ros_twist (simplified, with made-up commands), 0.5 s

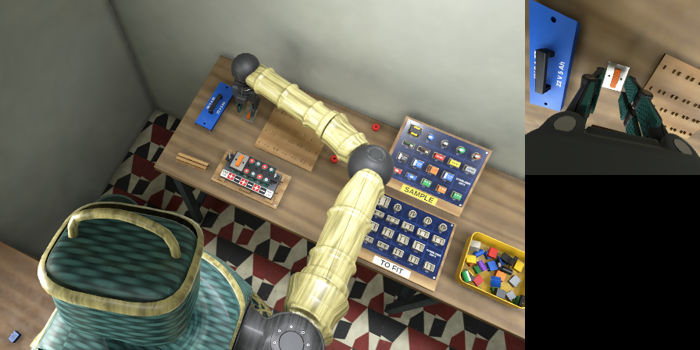R 778 131 861, 0 -1 -100, -2 -100 1, 34. Base. Camera 64 -168 2269, 33 11 -94, 34 -94 1

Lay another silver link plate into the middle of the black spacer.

twist: {linear: {x: 0.003, y: -0.012, z: -0.060}, angular: {x: 0.01, y: -0.01, z: 0.00}}
gripper: {position: 0.027}
cmd_vel: {linear: {x: 0.000, y: 0.000}, angular: {z: 0.000}}
